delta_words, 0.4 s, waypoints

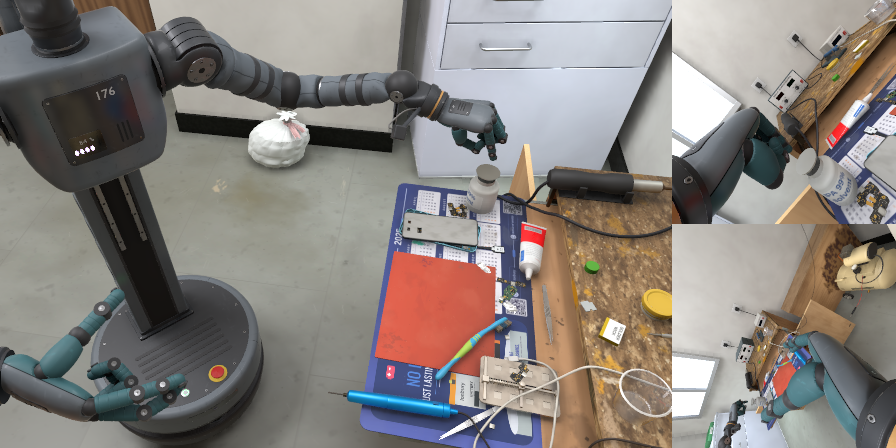R -211 519 314, 74 -2 67, 62 39 -68, 96, tips 15 -12 123, 24 105 124, 6 106 125, -10 40 66, -22 39 60. L 303 683 829, 57 82 -6, -73 53 43, 0, tips 21 -44 81, 17 -48 125, 6 -43 74, -10 -40 67, -22 -38 59. Camera 820, 0 73 69, 100 0 0

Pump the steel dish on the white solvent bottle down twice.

R right 0 tipaway 0t500500500i500500500m499500500r500500500l501500500 L right 2 down 8 tipaway 0t500500499i501500500m500500501r500500500l500500500
